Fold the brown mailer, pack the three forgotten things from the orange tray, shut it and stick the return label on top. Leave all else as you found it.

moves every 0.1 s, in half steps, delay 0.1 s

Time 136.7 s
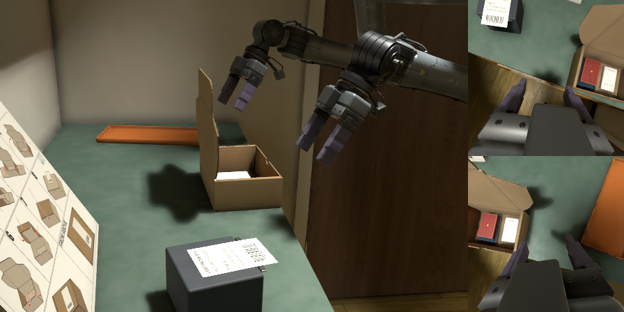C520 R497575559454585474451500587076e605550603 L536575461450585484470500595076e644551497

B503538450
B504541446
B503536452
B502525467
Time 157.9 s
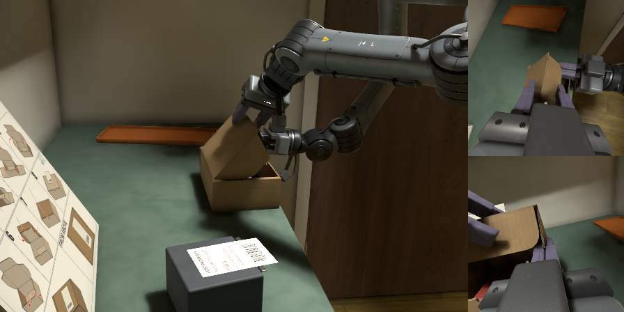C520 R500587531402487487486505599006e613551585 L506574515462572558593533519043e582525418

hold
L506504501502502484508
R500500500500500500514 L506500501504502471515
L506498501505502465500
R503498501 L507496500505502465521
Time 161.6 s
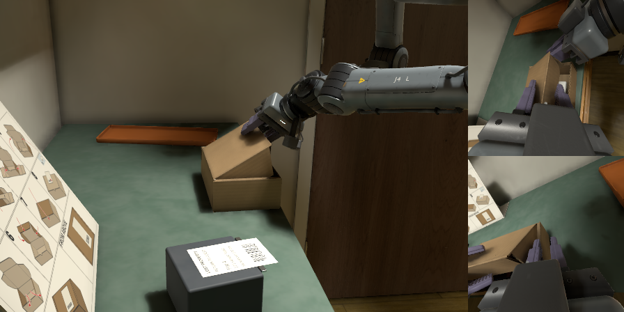C520 R499593538413543474483522596020e616549605 L511583516442560555577562514041e597531416

L512520499
L507510500499498498500
hold
hold
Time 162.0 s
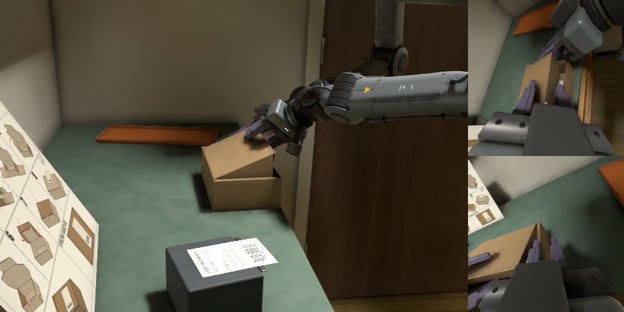C520 R499593538413543474483522596020e616549605 L512586516441559555576563514041e599533417

L509504499503500483508
R513520501 L514504500505502468522
R509506499 L517504500506502462500
R508488502505500494503 L520508501506500462537
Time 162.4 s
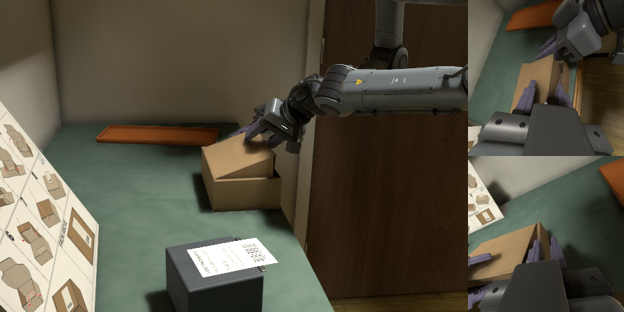C520 R499593538414543474483522596020e616549605 L513586516450566557585551515041e596532417

R522468526506498498500 L520512501505500468500
R536454553508494504513 L514516500504500473521
R553458571516490509500 L509524503502500482500
R563464571521486513507 L511532505502500489500
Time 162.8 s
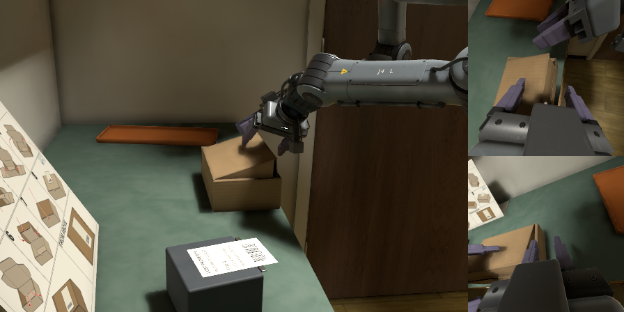C520 R506585545414544474480516597033e620546612 L517589516465573559594531517082e591531418

R563468564521486513500 L514532503
R553472553517488510500 L510526500
R530484530510492508500 L506522501
L503518501
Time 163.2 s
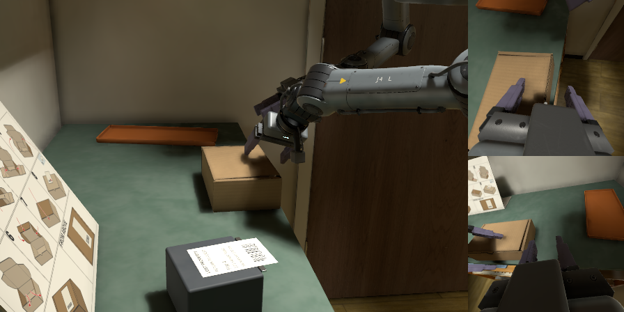C520 R518579558413541472469500595040e628534631 L519595517468574560594528517082e592532420

L503510501
R500502500
hold
hold
L499474498498492508500e508496487
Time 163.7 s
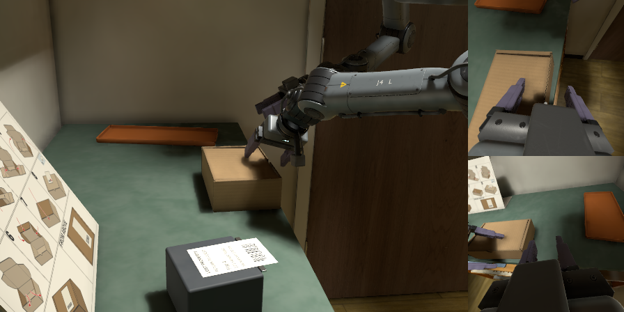C520 R518579559413540472469500595040e629533632 L519596517467573560594528517082e592532420

L496444498498484518500e525494476
L498426489500478524500e540494470
L500428476499476527500
L511446456500476529500
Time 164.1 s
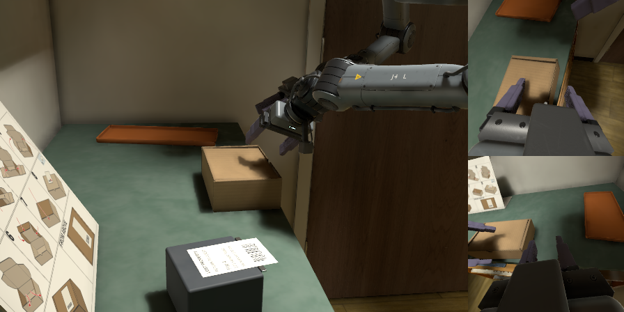C520 R518579559413540472469500595040e629533632 L518586516453569555588539526082e597531416

L521466438500478529500
L527484426499476530500
L528494423499476530500
L528500423499476530500
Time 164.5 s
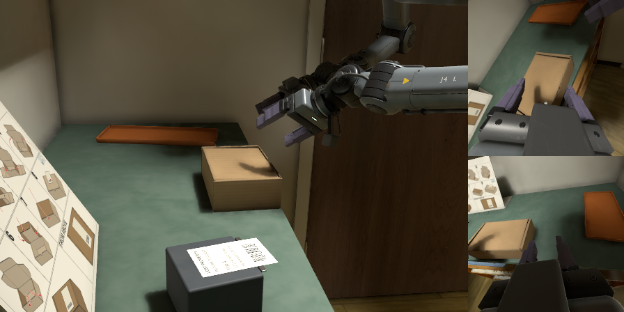C520 R518579558413540472469500595040e629533632 L522577503431557544572557540082e613529408

L526500422499476530500
L528500420499476530500
L527500419499474530500
L524500418499474530500
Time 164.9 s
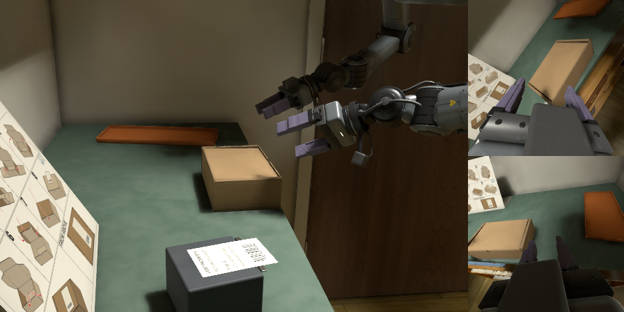C520 R518579559413540472469500595040e629533632 L529577487414541530551570550082e628526405

L519502417497476528496e532500505
L515506415492478524500e522500504
L510510411486478519487e518500505
L504516406479478512500
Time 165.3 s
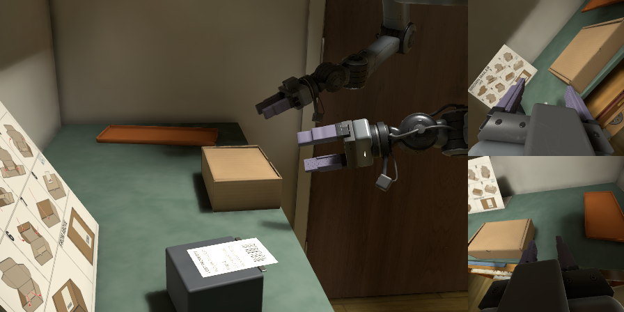C520 R518579559413540472469500595040e629533632 L533578468403523513526579555078e636526405

L495520404472480505490
L488524404468482500500
L484524405468480500491
L483526408468480500500
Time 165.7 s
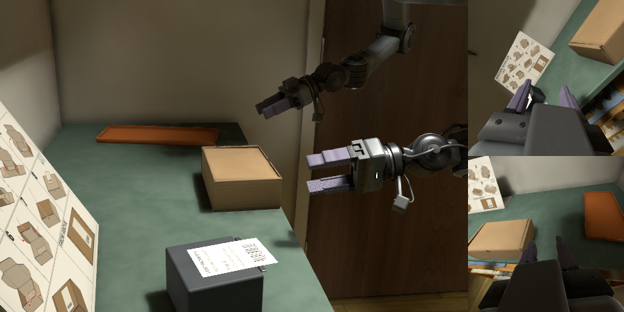C520 R518579559413540472469500595040e629533632 L533582447402519494515590541059e638525405

L481526409468480500490
L480524407468480500500
L480524410470482499492e480514509
L483522415472482497500
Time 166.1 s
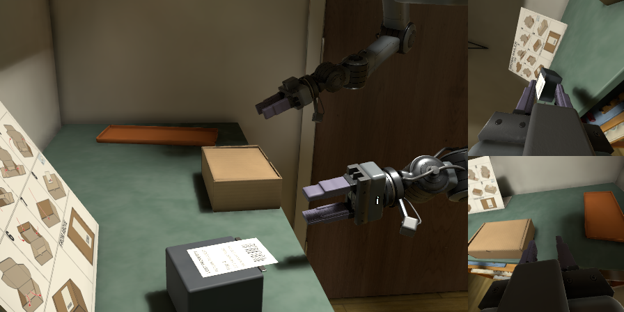C520 R518579559413540472469500595040e629533632 L529587426404515476510598520040e636528407

L487518427474484498500
L494510458
L498504489497496499500
L500502500
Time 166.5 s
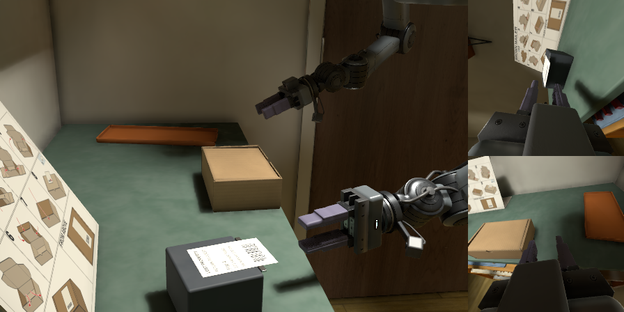C520 R518579559413540472469500595040e629533632 L526591411407510464510599504032e633530409

L501502502500500500500
L500500500
L496500498
L477504491498500501500
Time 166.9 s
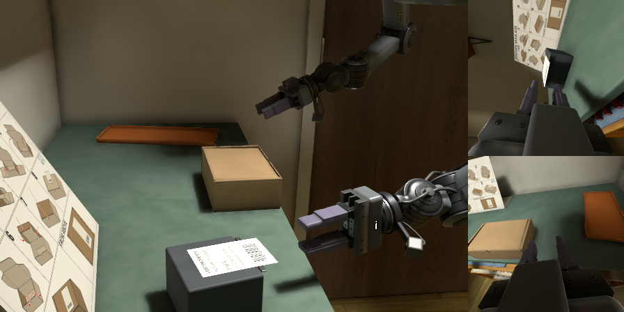C520 R518579559413540472469500595040e629533632 L526591411408510463510599504032e633531410

L458510485498500504497
L450508480
L453506481499500503500
L460504484
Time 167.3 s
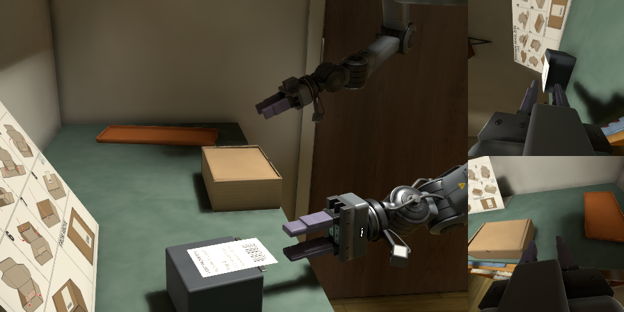C520 R518579559413540472469500595040e629533632 L519593408407508463508600503032e628533412

L468504488500500500497
L470502489
L470500489
hold
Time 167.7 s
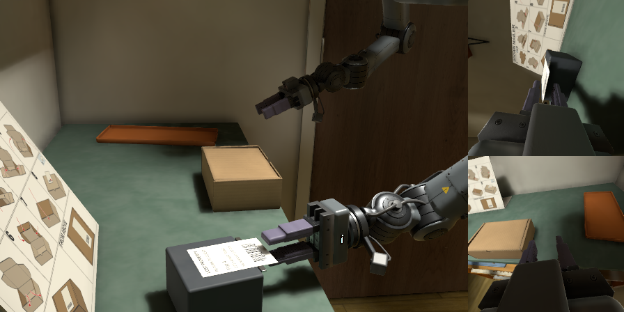C520 R518579559413540472469500595040e629533632 L511594405407507463507600502026e623535414

L496500498
hold
L500500500500500500474
hold
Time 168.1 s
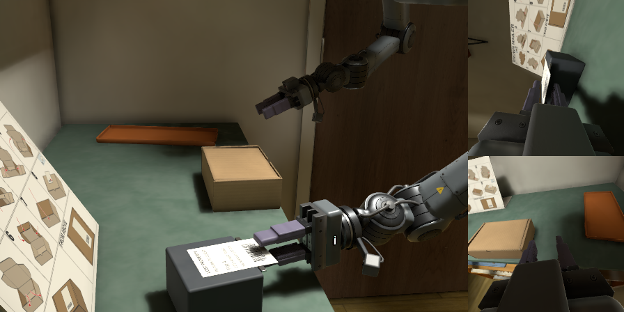C520 R518579559413540472469500595040e629533632 L509594404407507463507600502026e622535414

hold
hold
hold
hold
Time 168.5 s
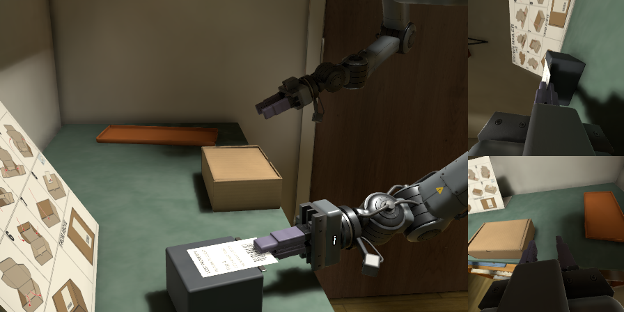C520 R518579559413540472469500595040e629533632 L508593404407507463506600502000e622535414

hold
hold
L512502504
L526500509
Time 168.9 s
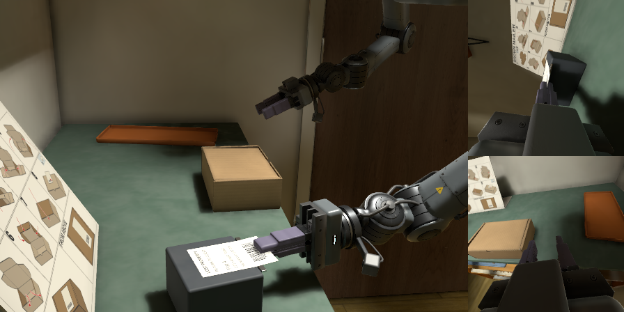C520 R518579559413540472469500595040e629533632 L508593404407507463506600502000e622535414

L539500515
L539496515
L539490515e521488488
L546488517e523488487
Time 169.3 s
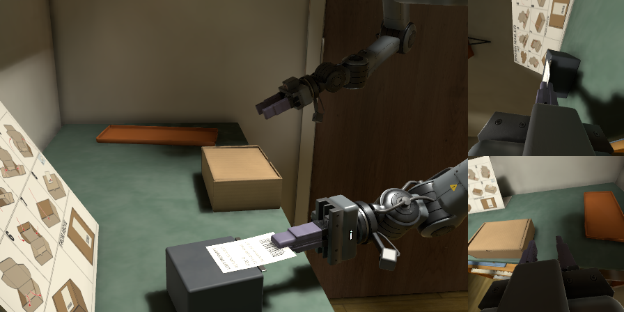C520 R518579559413540472469500595040e629533632 L516592407407507463507600503000e626534413

L550488520
L555490521
L547482519
L543474517
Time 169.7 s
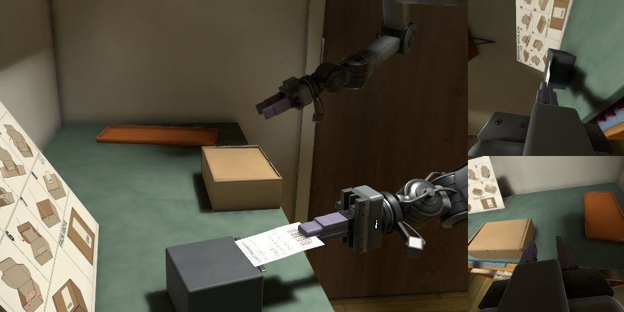C520 R519579559413541472469500595040e629533632 L527589412407508463507600503000e632531410

L544456518501500497500
L540442526502500496500
L519448550502502496500e529486493
L495468578501504497500
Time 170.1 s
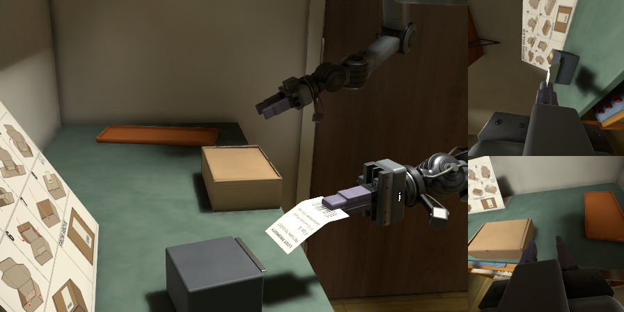C520 R518579558413540472469500595040e629533632 L536579417407510463510599503000e639525405

L481486597502506499500
L475498602502508499500
L473502598499508498500
L473504598499506498500
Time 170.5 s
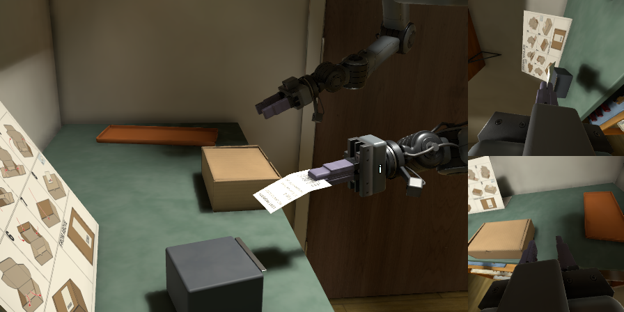C520 R518579559413540472469500595040e629533632 L532577438406512468512599504000e640531412

L474504600502506499500
L475504602502506499500e473538557
L475504599501508497500
L474504597501508497500
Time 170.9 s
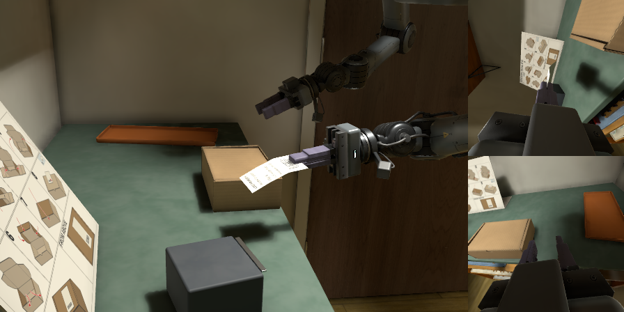C520 R518579559413540472469500595040e629533632 L526577460405514472513599503000e635541425

L475504599501506497500
L475504599501506497500
L474504600502508499500
L474502600502508499500
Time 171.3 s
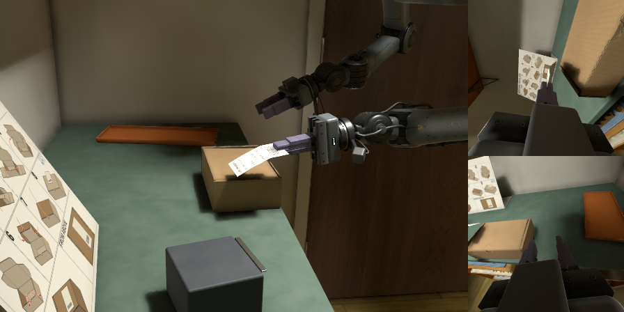C520 R518579559413540472469500595040e629533632 L520578482404515477515599503000e630548440

L475502599501506497500e466518571
L475504599501506497500
L476504589501506497500
L483502574501506497500
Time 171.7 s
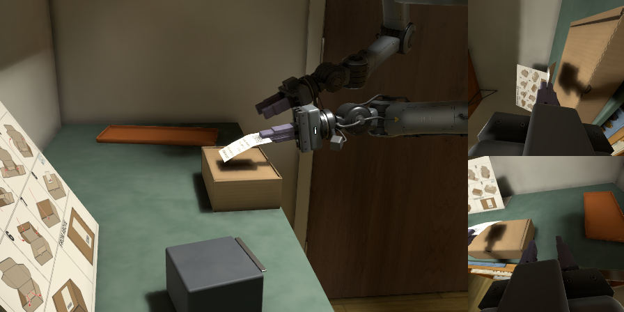C520 R518579559413540472469500595040e629533632 L514579504403517482517599503000e623552456

L490500543
hold
hold
hold
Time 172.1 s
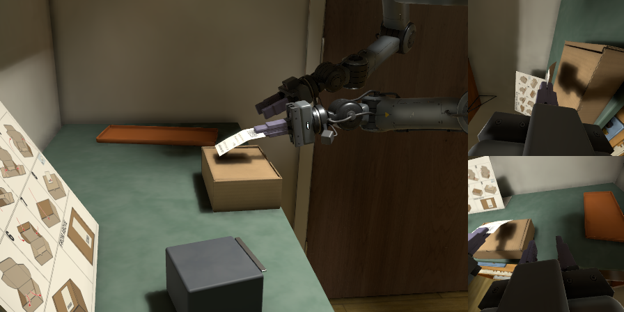C520 R518579559413540472469500595040e629533632 L512579512403518484518598503000e620552464

hold
hold
L499518498
L499532498501500497500
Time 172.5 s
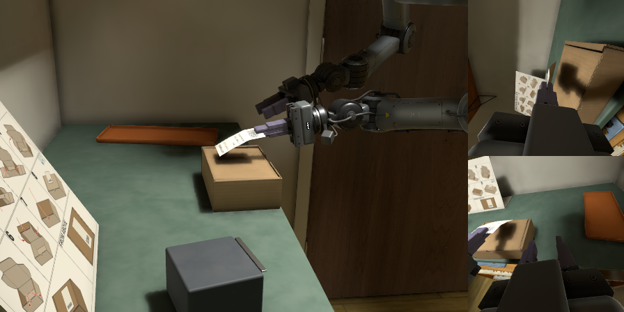C520 R518579559413540472469500595040e629533632 L512580512403518484518598503000e620552464

L498534501501500494500
L497532499501500494500
L497528499
L497522499501500497500
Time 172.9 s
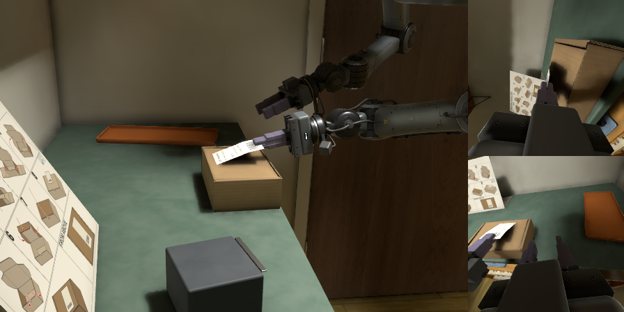C520 R518579559413540472469500595040e629533632 L512587512404521484521598503000e620552465

L497520499
L499518498501500497512
L500508500
L500496500
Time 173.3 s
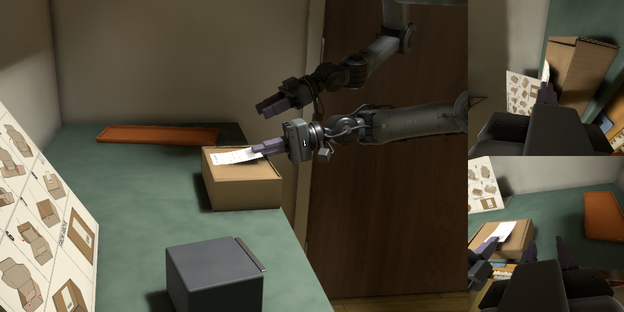C520 R518579559413540472469500595040e629533632 L511591511404523484522597504000e620552467

L500494500
hold
hold
L503500501
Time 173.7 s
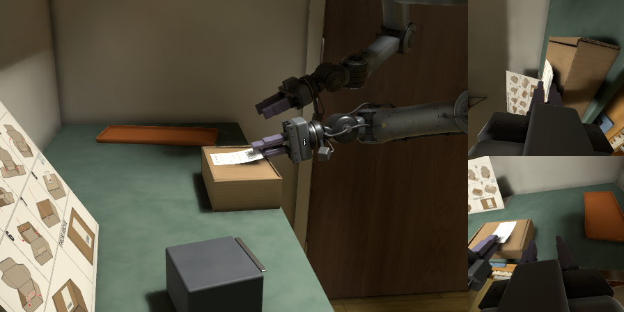C520 R518579559413540472469500595040e629533632 L511590511404523484522597504012e620552466

L514498503
L527498504
L532498505
L531494506499500498496
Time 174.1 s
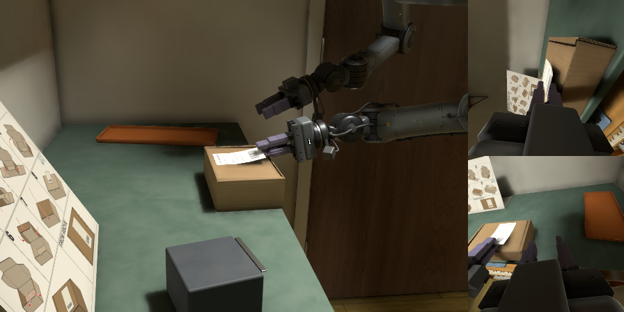C520 R518579559413540472469500595040e629533632 L515590512404523484523597504012e622552466

L521480505500500490500e509500489
L511470502503500483500
L504478499502500489500
hold
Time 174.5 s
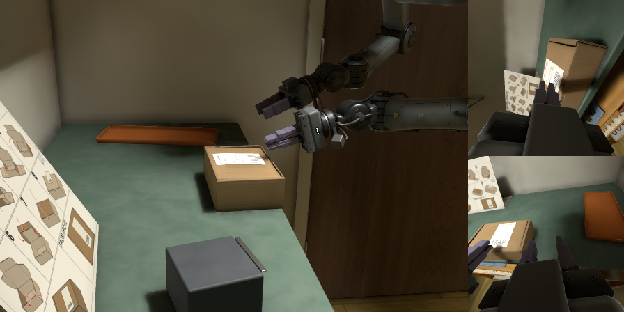C520 R518579559413540472469500595040e629533632 L519585513406531485530595505006e624552464

hold
hold
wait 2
L473502496502500496500
L448506492502500492503
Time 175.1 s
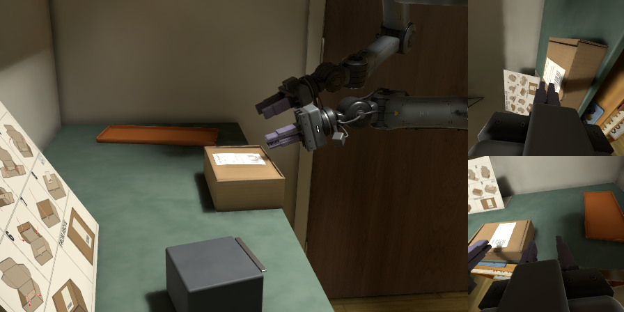C520 R518579559413540472469500595040e629533632 L519585513406531484530595505006e625552464

L432506488500500490503
L429508488502500489494
L429508488502500489500
L433510487502500489500
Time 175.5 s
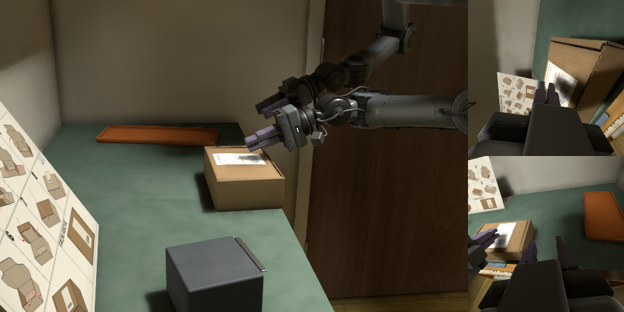C520 R518579559413540472469500595040e629533632 L506587511409538484537593506008e617552465

L447516490502500492500
L466522492501500494500
L485520496
L497516499
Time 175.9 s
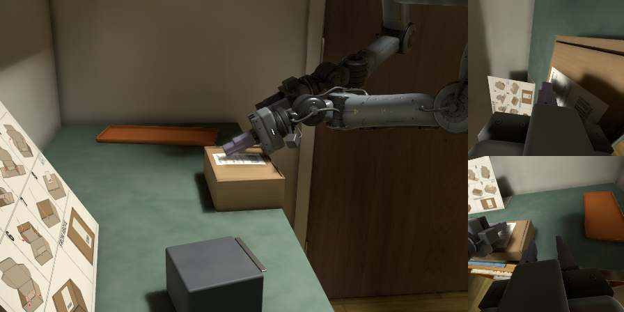C520 R518579559413540472469500595040e629533632 L494590508411543485543590507000e609551466

L500512500
L500512500
L500512500
L501508502
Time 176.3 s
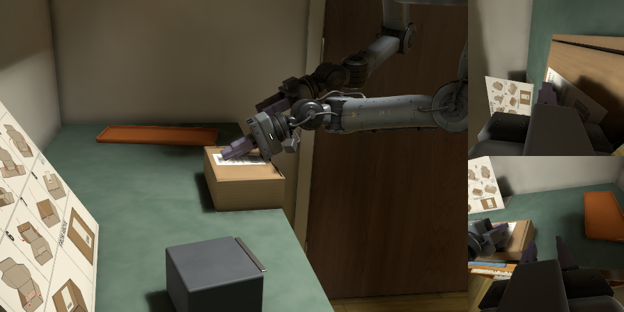C520 R518579559413540472469500595040e629533632 L494593508411543485542590507000e608551467

L504496502
L511482502
L529478504
L545488506
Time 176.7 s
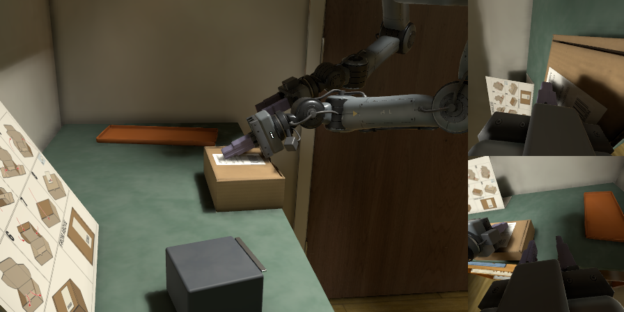C520 R518579559413540472469500595040e629533632 L495591508411543485543590507000e609551466

L542504508e520502491
L526514506
L510518500
L503516501
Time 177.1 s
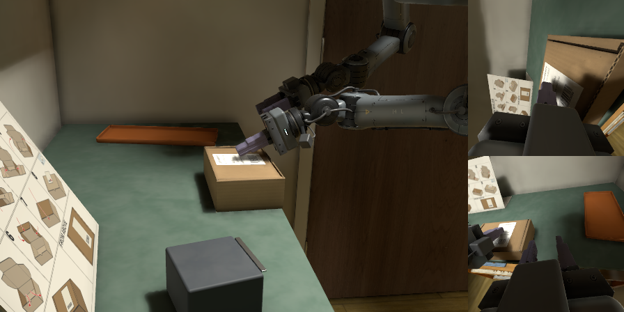C520 R518579559413540472469500595040e629533632 L503591510411544485543590507000e613552465

L501512502
L500512500
L500512500
L500510500
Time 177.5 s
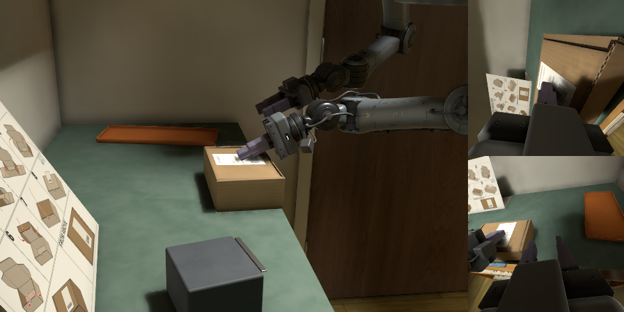C520 R518579559413540472469500595040e629533632 L503593510411543485542590507000e614552465

L503496501
L511484502
L529480504501500497500
L545488506
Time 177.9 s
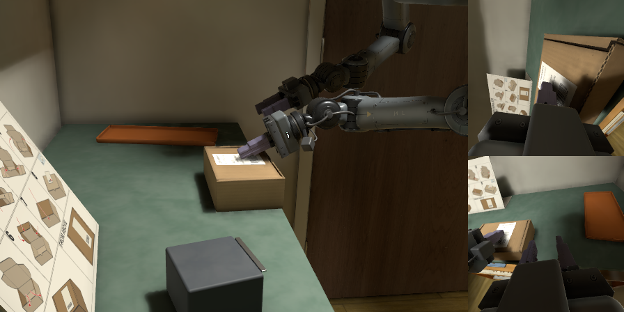C520 R518579559413540472469500595040e629533632 L504591510411543485543590507000e615552465

L541502506
L525514505
L511518502
L503514501
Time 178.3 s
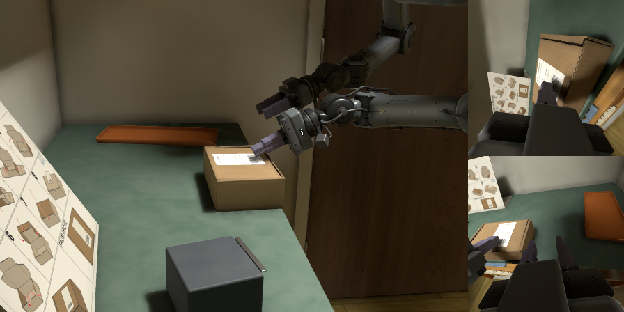C520 R518579559413540472469500595040e629533632 L512591511412544485544590507000e620552464

L500512500
L500512500
L500512500
L500512500
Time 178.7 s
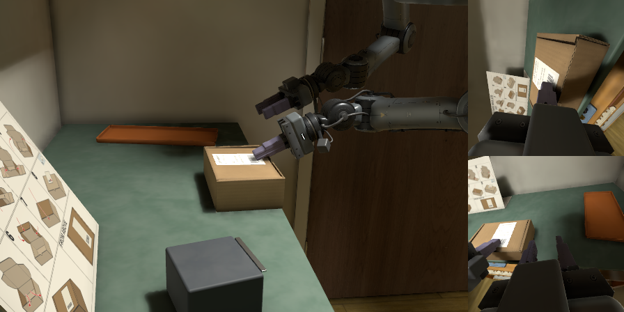C520 R518579559413540472469500595040e629533632 L512593511411543485543590507000e620552465

hold
hold
R500500500500500500540 L500484500
R500500500500500500540 L502454499501500497511
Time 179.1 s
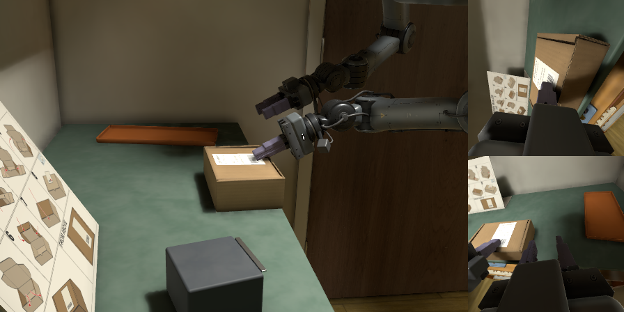C520 R518579559413540472469500595040e629533632 L512593511411543485543590507000e620552465

R500498500500500500540 L512430492
R500498500500500500540 L526426482500500500540
R500500500500500500538 L546434469500500500540
R502502499 L561446458500500500540e564494469
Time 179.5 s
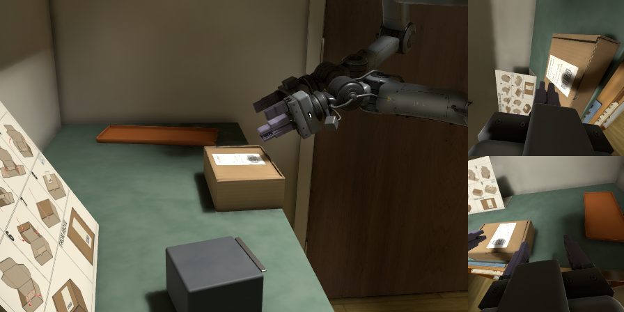C520 R518578559413540472469500595077e629533632 L517578509411544485543590507013e623552462

R502502499 L568450454500500500540e586490478
L568452454500500500540e589484481
L561456458498500501540e577482482
L550462463498498501530e571480490
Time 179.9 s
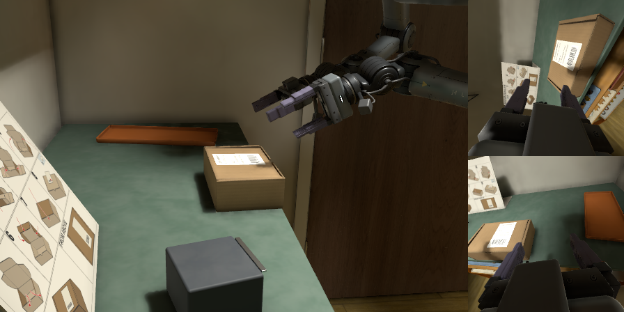C520 R518579559413540472469500595094e629533632 L531567499412545486544590507071e639550456

L529478478e545486498
Le516496502
hold
hold
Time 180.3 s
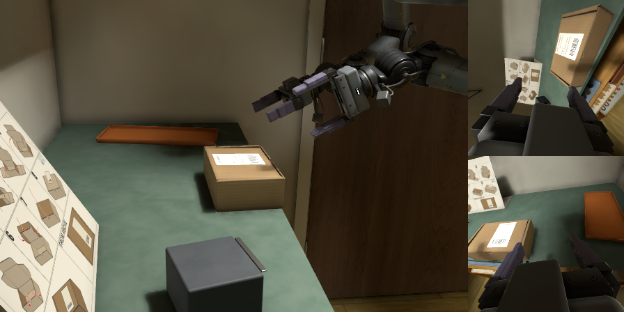C520 R518579559413540472469500595094e629533632 L537563495412544485544590507094e649547455

hold
hold
hold
hold
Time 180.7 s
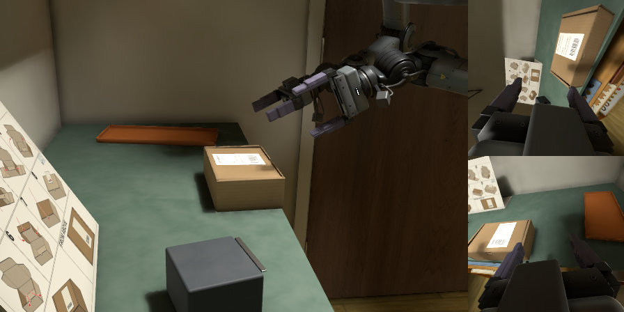C520 R518579559413540472469500595094e629533632 L537563495412544485544590507094e649547455

hold
hold
hold
hold
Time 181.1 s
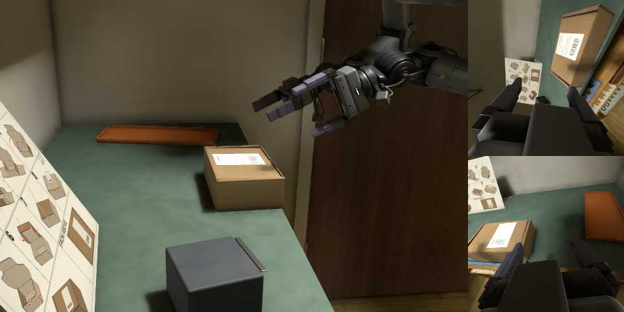C520 R518579559413540472469500595094e629533632 L537563495412544485544590507094e649547455

hold
hold
hold
hold
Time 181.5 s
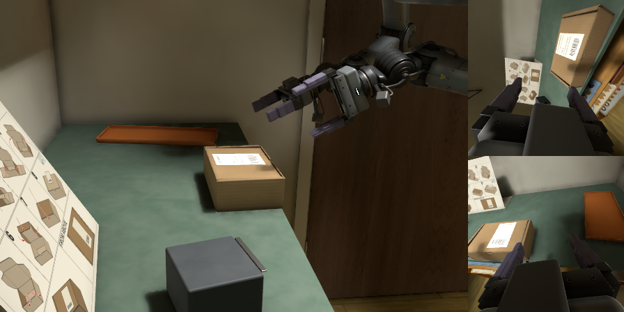C520 R518579559413540472469500595094e629533632 L537563495412544485544590507094e649547455

done
